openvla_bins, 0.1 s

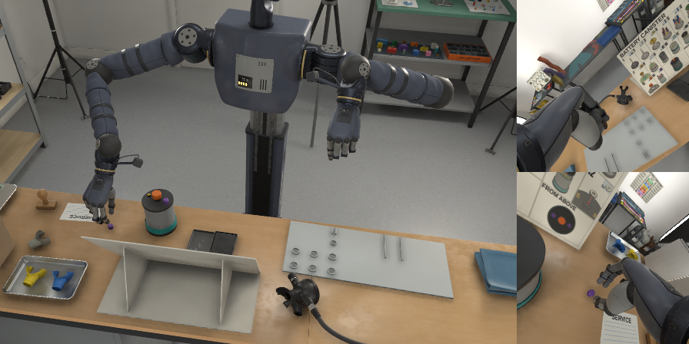R -468 135 1425, -3 75 66, -26 63 -73, 24, tips 15 28 124, 24 66 125, 6 67 125, -10 40 66, -22 39 60. L 189 -42 1176, -3 75 66, 27 -63 73, 0, tips 21 -44 80, 17 -48 124, 6 -43 74, -10 -40 66, -22 -38 60. Base. Camera 1112, 3 -75 -66

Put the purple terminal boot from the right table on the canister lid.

128 131 130 128 128 128 66 128 128 128 128 128 128 128 128 128 128 128 128 128 128 128 128 128 128 128 128 128 0 128 128 128 128 128 128 128 128 128 128 128 128 128 128 128 128 128 128
